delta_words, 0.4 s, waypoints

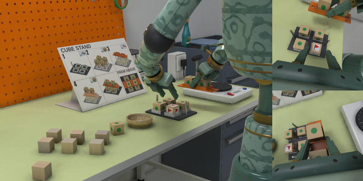R 249 410 1681, -48 76 43, 67 1 74, 49. L 123 424 1562, 43 75 50, 77 -1 -64, 54. Base. Camera 523, 0 25 97, 100 2 0

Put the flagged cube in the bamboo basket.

R right 0 tipaway 0 close 8 L right 21 down 58 away 24 tipnear 2 cw 1 tipleft 2
